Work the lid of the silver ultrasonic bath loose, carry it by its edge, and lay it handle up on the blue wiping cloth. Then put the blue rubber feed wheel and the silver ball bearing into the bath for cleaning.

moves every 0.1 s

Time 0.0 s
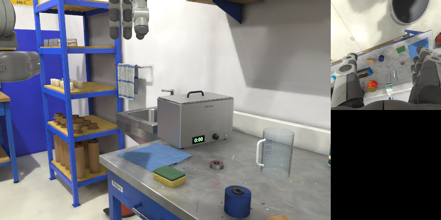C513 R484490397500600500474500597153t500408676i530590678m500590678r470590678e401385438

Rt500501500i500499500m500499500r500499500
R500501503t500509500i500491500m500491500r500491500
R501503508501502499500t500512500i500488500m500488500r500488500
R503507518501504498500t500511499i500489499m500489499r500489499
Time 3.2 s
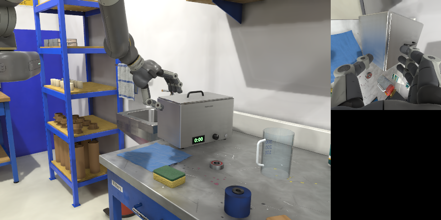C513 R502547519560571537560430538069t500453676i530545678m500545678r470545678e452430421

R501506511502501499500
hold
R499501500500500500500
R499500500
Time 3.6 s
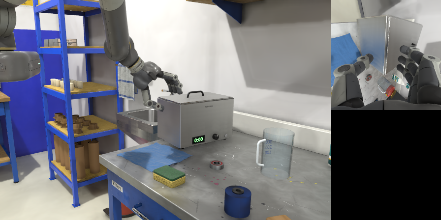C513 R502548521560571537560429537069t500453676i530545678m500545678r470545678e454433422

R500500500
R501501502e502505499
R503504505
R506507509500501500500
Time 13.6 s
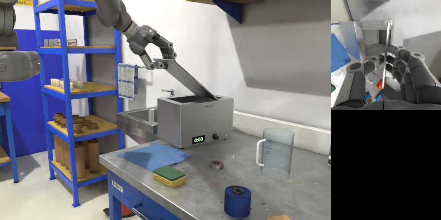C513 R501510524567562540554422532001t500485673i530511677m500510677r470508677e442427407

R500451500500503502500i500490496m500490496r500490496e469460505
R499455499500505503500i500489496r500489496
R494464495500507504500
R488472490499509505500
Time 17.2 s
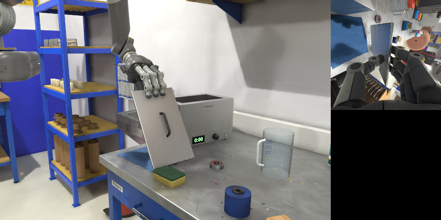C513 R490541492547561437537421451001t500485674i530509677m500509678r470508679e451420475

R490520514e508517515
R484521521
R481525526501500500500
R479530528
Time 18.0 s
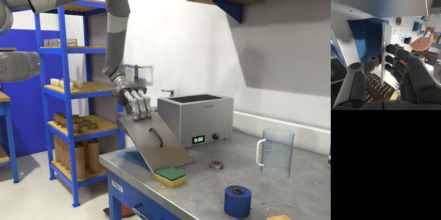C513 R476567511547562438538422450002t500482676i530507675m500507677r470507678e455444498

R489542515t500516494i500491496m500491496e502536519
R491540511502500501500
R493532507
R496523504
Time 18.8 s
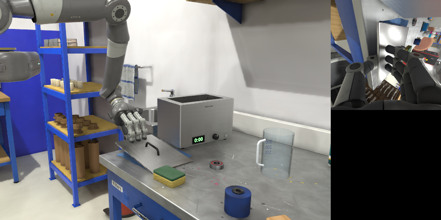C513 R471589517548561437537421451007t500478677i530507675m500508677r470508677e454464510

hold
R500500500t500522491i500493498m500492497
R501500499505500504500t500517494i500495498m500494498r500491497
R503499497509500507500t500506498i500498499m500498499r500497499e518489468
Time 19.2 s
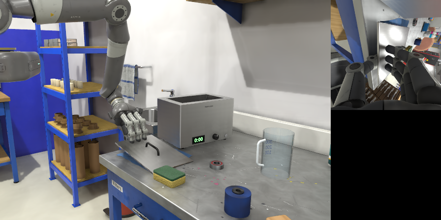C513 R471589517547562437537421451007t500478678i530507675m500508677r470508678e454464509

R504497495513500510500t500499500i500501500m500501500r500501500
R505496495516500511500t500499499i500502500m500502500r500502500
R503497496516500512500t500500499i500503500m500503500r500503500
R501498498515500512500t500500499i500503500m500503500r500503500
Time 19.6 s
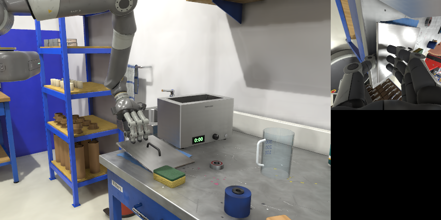C513 R472589516536580452548439437020t500469679i530511676m500512677r470513678e462457492

R500499499514500511500t500499497i500511501m500512500r500510499e515493450
R500500501514500510500t500502496i500513502m500513500r500513499
R500500501513500509500t500504495i500514502m500512500r500513499
R499499502509500506500t500504497i500506502m500504501r500505501
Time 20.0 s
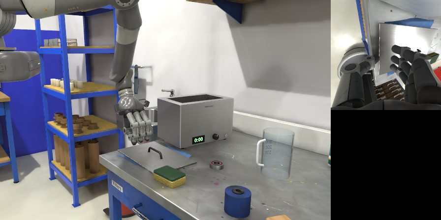C513 R472589517525591467555459427031t500471675i530525678m500525677r470526677e467455473

R497500504505500503500t500503499i500500501m500500501r500500501
R495501506502500502500t500503501m500498501r500497501
R494500507
R494500507m500499500e500503505
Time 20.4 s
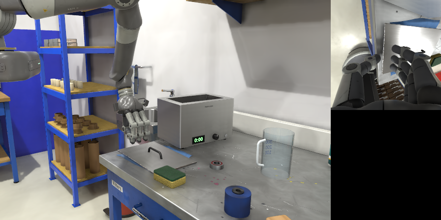C513 R469589520523593470556463426027t500474675i530524678m500524678r470524678e468455471

R495499507e500503504
R497494505
R499488501
R502483496500499501500
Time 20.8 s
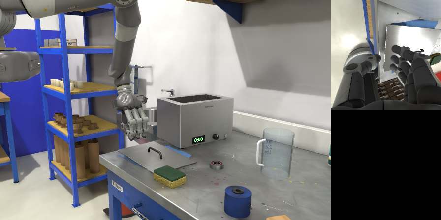C513 R468585521523593470556463426026t500474676i530523678m500524678r470523678e467454472

R505480491500497502500t500496501i500504500m500504500r500504500
R512481482500496502500t500487501i500513500m500512500r500513500e499484473
R517484472500495503500t500479500i500519500m500519500r500519500e500489461
R524489463501493503500t500477500i500520500m500520500r500520500e499492452
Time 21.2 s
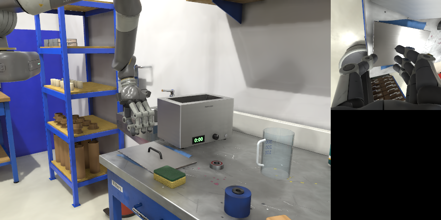C513 R473578514521593472562464430046t500465676i530534678m500534678r470534679e467447460

R527493458501492504500i500516500m500516500r500516500e497494448
R528496456500491505500e495498448
R529498456500490505500e493501448
R529499456501489505500e490503449
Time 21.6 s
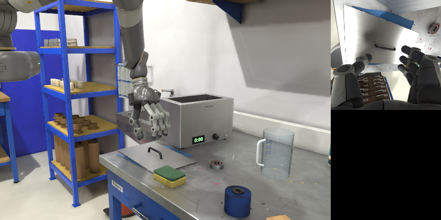C513 R485576495518595475573470439077t500449676i530549678m500549678r470549679e464446437

R528499456501488505500e487504450
R528498456501487505500e485506452
R528497456502486505500e483506455
R528497455502486506500e482508457
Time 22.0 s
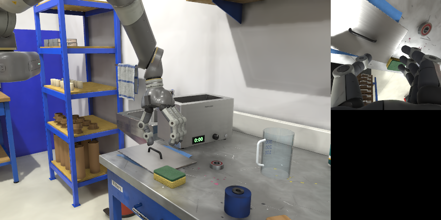C513 R499575473514597482588479457078t500448676i530550678m500549678r470550678e458448415

R528496456502485506500e482511461
R528496456502484505500e482512465
R528496456502485505500e482513468
R528495455502485505500e484514473
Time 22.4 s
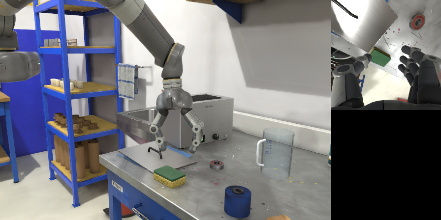C513 R512573453509599488597489478078t500448676i530550678m500549678r470550678e450454399

R528494456503485504500e485515476
R528494456503485504500e487516480
R528494456502486503500e491518485
R528495456502488503500e494519489
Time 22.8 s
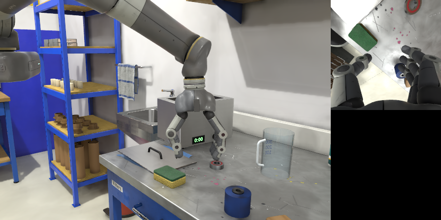C513 R524571433505600494600495499078t500448676i530550678m500549678r470550678e444461390

R528494456502489503500e496517493
R527494456502489502500e499518496
R527496456502490501500
R526500458502491501500
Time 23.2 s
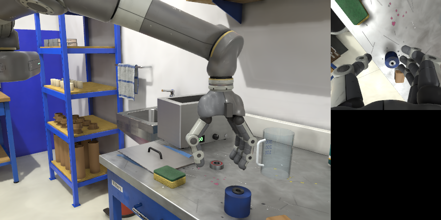C513 R536569413501600498599499515078t500448676i530550678m500549678r470550678e444470389

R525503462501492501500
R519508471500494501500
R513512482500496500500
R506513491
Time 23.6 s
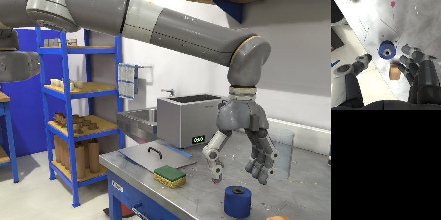C513 R543573402500600500597500523078t500448676i530550678m500549678r470550678e448478393

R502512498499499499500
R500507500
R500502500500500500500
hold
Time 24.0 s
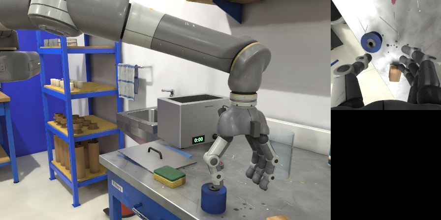C513 R544575402500600500597500524078t500448676i530550678m500549678r470550678e449480394

hold
R495499502
R488499504
R478499507
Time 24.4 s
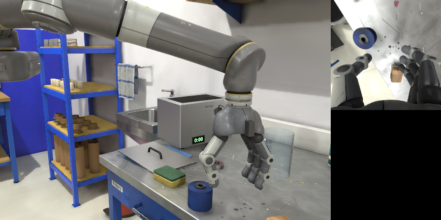C513 R541575403500600500597500524078t500448676i530550678m500549678r470550678e447479392

R472499509
R475500507
R484500505
R492500503
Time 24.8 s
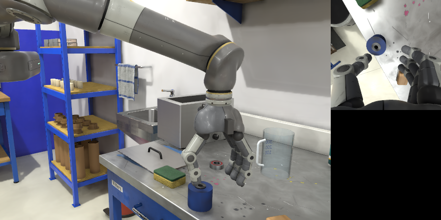C513 R531575406500600500597500524078t500448676i530550678m500549678r470550678e440474384

hold
hold
hold
R496500502
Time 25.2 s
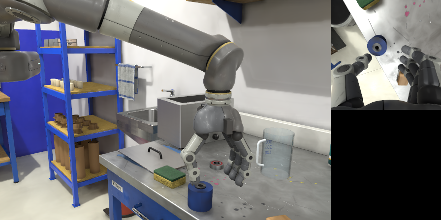C513 R530575406500600500597500524078t500448676i530550678m500549678r470550678e439474384

R489500505
R483501507e490498491
R480503509
R485508506
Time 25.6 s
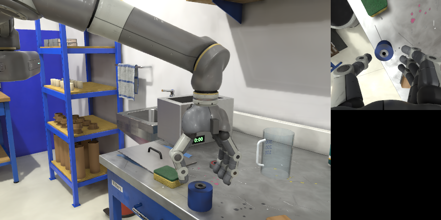C513 R523576409500600500597500524078t500448676i530550678m500549678r470550678e435473381

R493512503
R498515501
R500515500t500504500i500496500m500496500r500496500
R500513500t500512500i500488500m500488500r500488500
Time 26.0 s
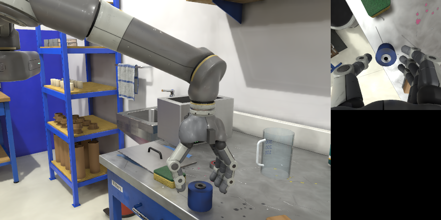C513 R522582410500600500597500524077t500449676i530549678m500549678r470549679e435476380

R500510501
R500505500t500512500i500488500m500488500r500488500
Rt500503499i500498499m500498499r500498499
R500500500t500509498i500495499m500495499r500495499
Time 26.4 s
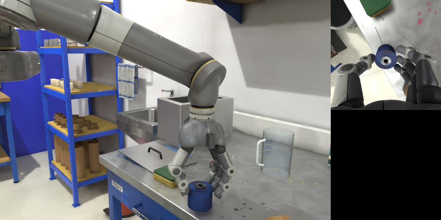C513 R522584410500600500597500524056t500459676i530537678m500539678r470537678e436477381

Rt500517496i500493498m500491498r500493498
Rt500521494i500490498m500488497r500490498
Rm500487497
Rt500518495i500493499m500480496r500492499
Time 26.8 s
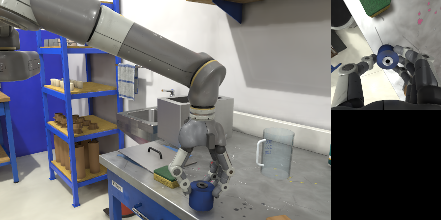C513 R522585410500600500597500524053t500466674i530528676m500541678r470530677e436478381

R500500500t500515497i500496500r500494499
R500499500t500512497i500499500r500495499
R500494500t500512498i500501500m500485498r500496499
R500487500t500511498m500487499r500498500
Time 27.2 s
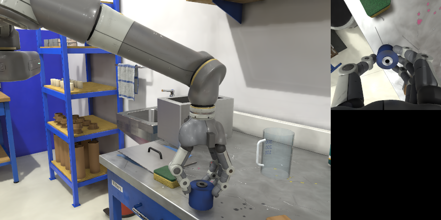C513 R522583410500600500597500524053t500465675i530526676m500541679r470529677e435477381

R500477503t500509498i500502501m500487498
R500468509m500485498r500499500e498483499
R500464521t500507499i500502501m500487498
R501464531t500506499
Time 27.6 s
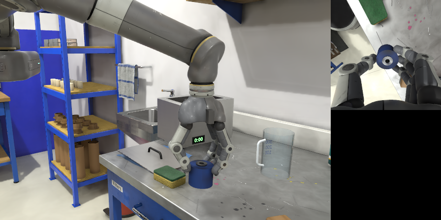C513 R522570416500600500597500524053t500464676i530528677m500541679r470530677e435469381

R501465540m500488498
R501468544t500506499i500502500r500499500
R501472547500500501500
R501475549t500505499m500488498r500500499e517484521
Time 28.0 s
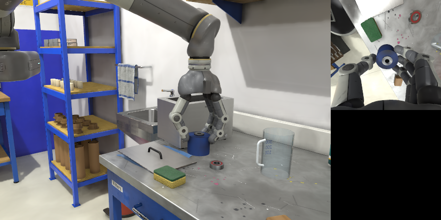C513 R523556436500600500597500524054t500464676i530530677m500540679r470530677e441458387

R501477550m500487497
R501478550
R501480550500500501500t500506499r500500501
R501482551t500508498i500499500r500499501
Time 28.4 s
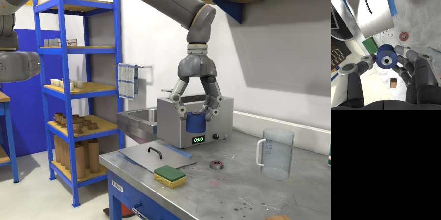C513 R523547458499600499597501524054t500463676i530530677m500539679r470530677e448451398

R501482552t500509498r500499500
R500483552t500510498i500498500m500487498r500498500e517493530
R501484552500500500500t500509498
R501487553
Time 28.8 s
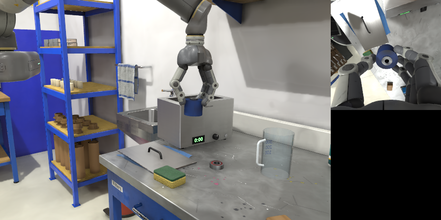C513 R523541479498600499597502523053t500463676i530529677m500540679r470529677e456447413

R501488554t500508498m500489498
R501488553500500500500i500501500
R501490553t500507499r500500499
R501492554t500506499m500490498
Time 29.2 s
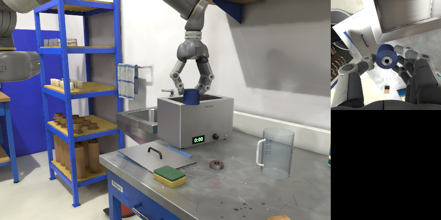C513 R524536506498600499597502523054t500463676i530529677m500540679r470529677e462445431

R501493554i500501500
R501494554500500500500m500488498e510509544
R501497554e509512546
R501498553t500508499m500487498
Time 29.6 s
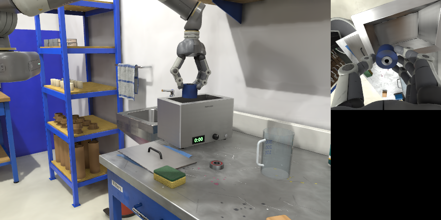C513 R525534530497600499597503523054t500463676i530530677m500539679r470530677e467449451

R501500546i500499500
R500501536t500508498
R501503522m500488498
R501504511t500507498m500489498r500500501
